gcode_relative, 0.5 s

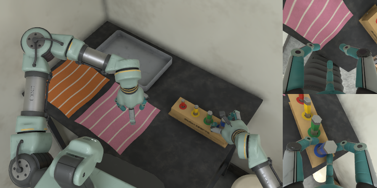R 568 -221 77, 63 42 -66, 56 -83 1, 35, tips 0 -41 144, 15 8 131, -16 9 132. L 410 96 170, 0 1 -100, 87 -50 0, 60, tips 0 38 147, 33 -19 147, -33 -19 147. Base. Camera -110 -266 1153, 50 31 -81, 46 -89 -5

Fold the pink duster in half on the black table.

T1 G91 G1 X-14.0 Y-7.8 Z36.1 A0.3 B0.8 C0.0 S51.1
T1 M100 (thumb) 0.0 8.5 -9.7
T1 M100 (index) 4.9 2.7 2.9
T1 M100 (middle) -2.8 2.0 2.9
T2 G91 G1 X-0.5 Y0.0 Z-0.5 A0.0 B0.0 C0.0 S60.3
